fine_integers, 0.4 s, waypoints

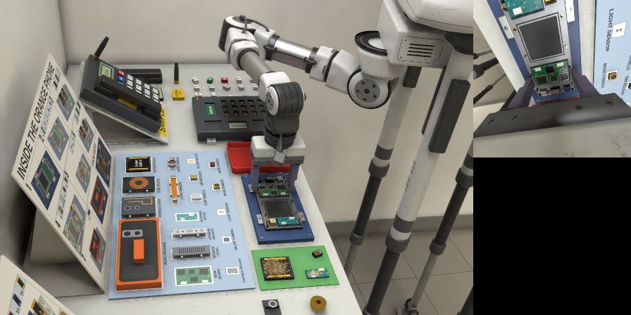R 466 230 34, 0 0 -100, 98 22 0, 74. Base. Camera 538 1168 777, 1 -81 -58, -100 -7 7
46615,22964,3429,19625,24515,3,7407,0,0,0

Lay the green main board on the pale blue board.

46629,22970,3439,19644,24542,-51,7007,-13,-12,0
